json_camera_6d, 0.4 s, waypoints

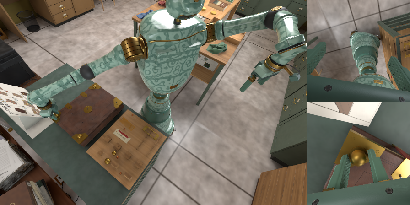R -632 83 968, -9 54 84, -8 -84 53, 33. L 458 -79 694, -9 55 83, -91 31 -29, 110. Base. Camera 1008, 8 -54 -84
{"right": {"position": [-0.632, 0.083, 0.968], "rotation": [-0.993, 0.020, -0.114, -0.078, -0.842, 0.534], "gripper": 0.033}, "left": {"position": [0.458, -0.079, 0.694], "rotation": [0.415, 0.780, -0.467, -0.906, 0.306, -0.293], "gripper": 0.110}, "base": [0.000, 0.000, 0.000]}

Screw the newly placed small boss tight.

{"right": {"position": [-0.632, 0.083, 0.967], "rotation": [-0.522, 0.695, -0.494, -0.849, -0.477, 0.226], "gripper": 0.033}, "left": {"position": [0.458, -0.078, 0.694], "rotation": [0.416, 0.779, -0.469, -0.905, 0.306, -0.295], "gripper": 0.110}, "base": [0.000, 0.000, 0.000]}
